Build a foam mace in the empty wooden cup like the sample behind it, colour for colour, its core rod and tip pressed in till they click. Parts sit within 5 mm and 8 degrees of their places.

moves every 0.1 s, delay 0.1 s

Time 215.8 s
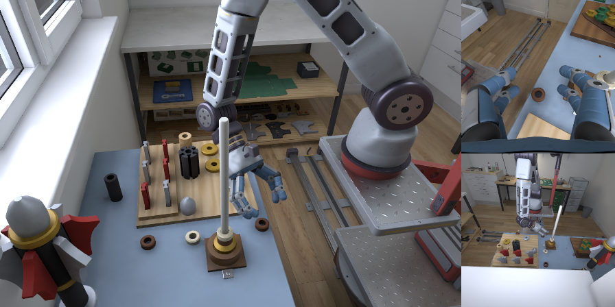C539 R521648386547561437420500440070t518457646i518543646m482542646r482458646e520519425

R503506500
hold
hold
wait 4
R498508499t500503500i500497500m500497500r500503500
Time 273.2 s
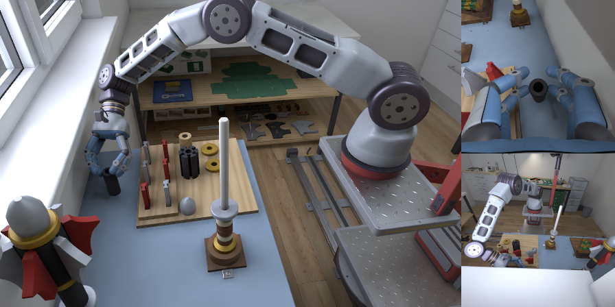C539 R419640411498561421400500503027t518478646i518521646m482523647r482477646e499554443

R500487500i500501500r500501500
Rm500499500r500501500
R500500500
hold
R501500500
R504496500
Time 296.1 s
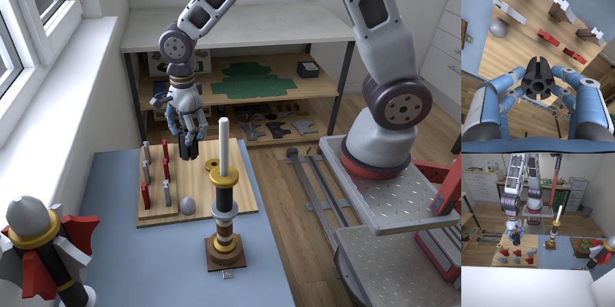C539 R471626433500600500432500573040t518472646i518529646m482529647r482471647e542502427

R512450475500485499500
R513452473500483500500
R514453471500482500500
R514454470500482499500
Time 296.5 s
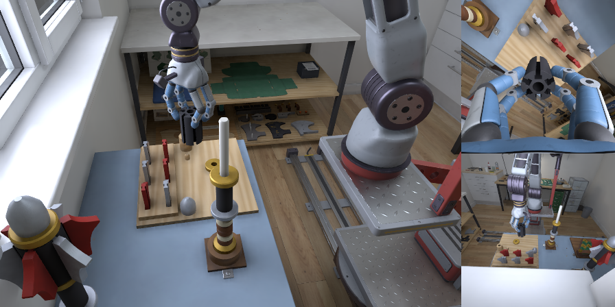C539 R476605423500600500418500557040t518472646i518528646m482529647r482471647e557494422

R514454470499482499500
R515454469499482500500
R515454469500482500500
R515455469500482499500
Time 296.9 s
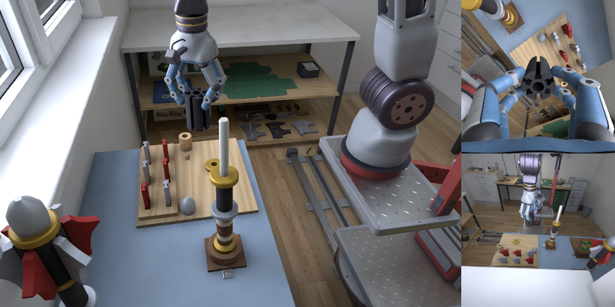C539 R482586410500600500406500533040t518472646i518528646m482529647r482472647e570490419

R514456469499482499500
R514456468499482500500
R514457466500482500500
R515460464500483499500
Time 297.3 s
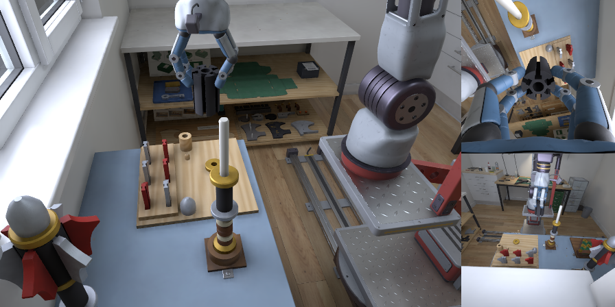C539 R488567397500600500400500507040t518472646i518528646m482529646r482472647e579488418

R514468463500486499500
R512476465499489500500
R508487473499493500500
R504495482
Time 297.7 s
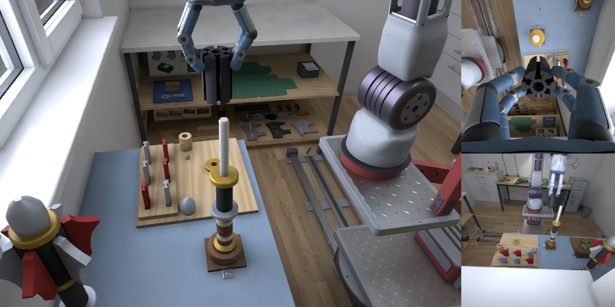C539 R494553381500600500401500486040t518472646i518528646m482529646r482472647e581488416

R501500491
hold
hold
hold
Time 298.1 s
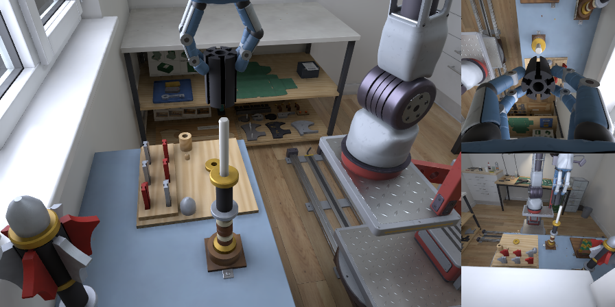C539 R495551377500600500401500484040t518472646i518528646m482529646r482472647e581488415

hold
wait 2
R502501491501500500500
R503502482502500500500
R503503478
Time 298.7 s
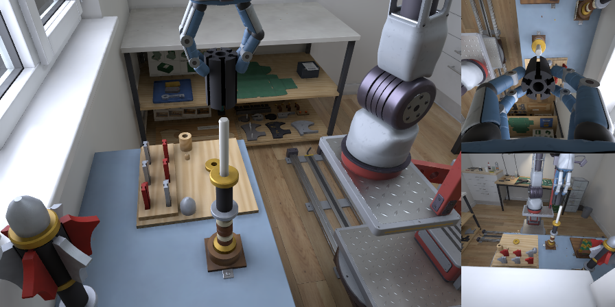C539 R495552374500600501401500484040t518472646i518528646m482529646r482472647e581488415

R503504481501500500500
R502506487501500500500
R501507493
R500508498
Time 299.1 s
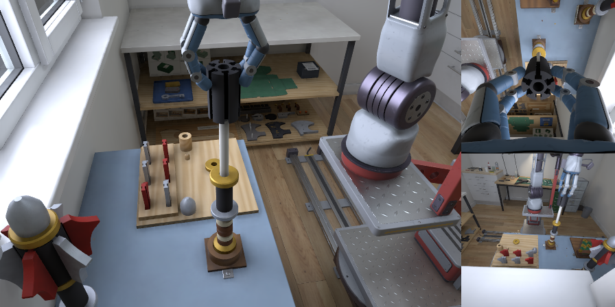C539 R496553367500600503401501484040t518472646i518528646m482529646r482472647e578489412

R500508499
R500506500
R500504500
hold
